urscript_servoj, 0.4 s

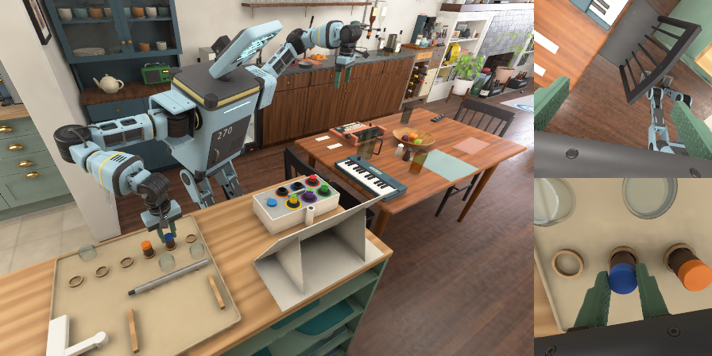R joints 94 108 -89 124 86 -76 32, 268 -519 61, 0 0 -100, -25 -97 0, 28. L joints 2 129 31 87 127 -100 16, 425 440 389, 0 0 -100, 0 -100 0, 110. Torso joints 465. Base. Camera 899 -830 756, -47 66 -58, 81 59 1
servoj([1.6331, 1.8765, -1.5468, 2.1680, 1.5019, -1.3312, 0.5541]) # right
rq_move(190) # right
servoj([0.0419, 2.2496, 0.5344, 1.5150, 2.2195, -1.7386, 0.2847]) # left
rq_move(0) # left
set_torso([0.465])
set_base([0.000, 0.000, 0.0000])

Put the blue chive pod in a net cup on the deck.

servoj([1.6727, 1.8716, -1.4409, 2.2038, 1.5676, -1.4534, 0.5858]) # right
rq_move(255) # right
servoj([0.0467, 2.2501, 0.5357, 1.5124, 2.2203, -1.7422, 0.2837]) # left
set_torso([0.464])
